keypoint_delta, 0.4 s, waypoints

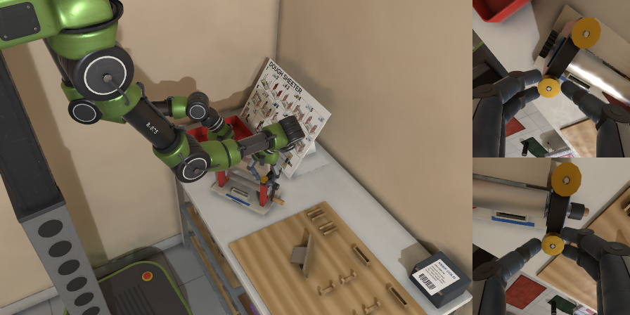R 88 1072 1030, 0 100 0, 96 0 -29, 22, tips 0 -20 145, 12 19 146, -12 19 146. L -57 1072 1124, 0 100 0, 99 0 -12, 23, tips 0 20 145, 12 -20 146, -12 -20 147. Base. Camera 1223, 0 69 73, 100 0 0

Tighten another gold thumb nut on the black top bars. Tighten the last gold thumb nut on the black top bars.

R501500500517501494480501506t500511496i500491497m500491497 L500500499479501504520501499t500486494i500511496m500511496 B500500500
